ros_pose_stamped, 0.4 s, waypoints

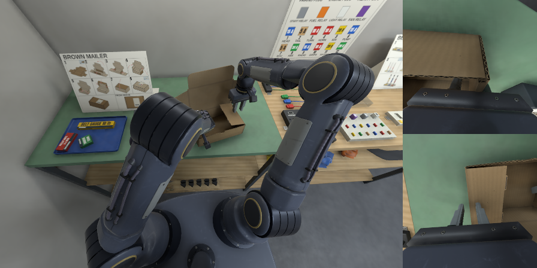R 527 -275 100, 0 -1 -100, -17 99 -1, 27. L 480 -49 23, 46 11 -88, -18 98 3, 31. Base. Head -9 56. Camera 41 -13 652, 55 -9 -83, -16 -99 0
right_pose: {position: {x: 0.5275, y: -0.2749, z: 0.0999}, orientation: {x: 0.086, y: -0.996, z: 0.003, w: 0.001}}
right_gripper: {position: 0.0274}
left_pose: {position: {x: 0.4801, y: -0.0491, z: 0.0229}, orientation: {x: -0.082, y: 0.966, z: 0.038, w: 0.241}}
left_gripper: {position: 0.0306}
base: {forward: 0.0000, left: 0.0000, turn_left: 0.000}
head: {pan: -0.158, tilt: 0.979}

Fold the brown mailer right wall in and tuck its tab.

right_pose: {position: {x: 0.5273, y: -0.2695, z: 0.0952}, orientation: {x: 0.088, y: -0.996, z: 0.000, w: -0.017}}
right_gripper: {position: 0.0504}
left_pose: {position: {x: 0.4810, y: -0.0482, z: 0.0167}, orientation: {x: -0.081, y: 0.964, z: 0.039, w: 0.249}}
head: {pan: -0.160, tilt: 0.978}
